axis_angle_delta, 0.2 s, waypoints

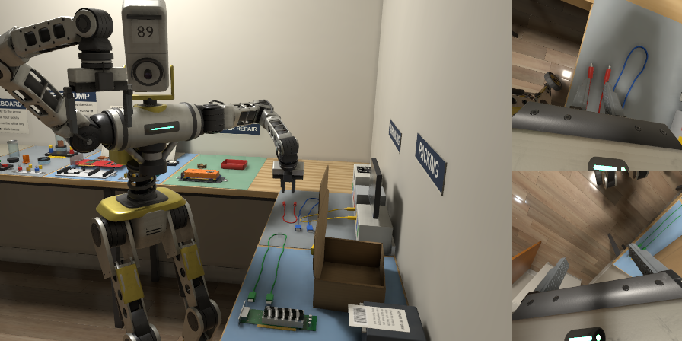R 369 -284 428, 0 0 -100, 0 100 0, 110. L 175 481 76, -30 32 -90, 72 69 0, 26. Base. Camera 1325 -649 596, -74 62 -27, 64 77 1

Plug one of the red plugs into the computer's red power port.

right position: 0.0 0.0 0.0
left position: -1.6 -0.2 -1.2; rotation: -0.05 0.04 1.00 4.9
